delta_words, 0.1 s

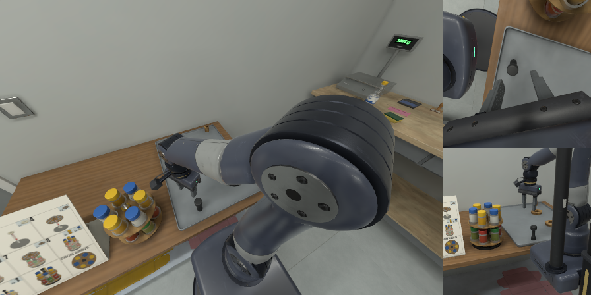R -128 511 278, -1 100 0, -86 -1 50, 50. Base. Camera 708, 0 71 70, 100 0 0

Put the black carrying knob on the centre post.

R right 19 down 30 away 5 ccw 5 tipright 1 B500500500
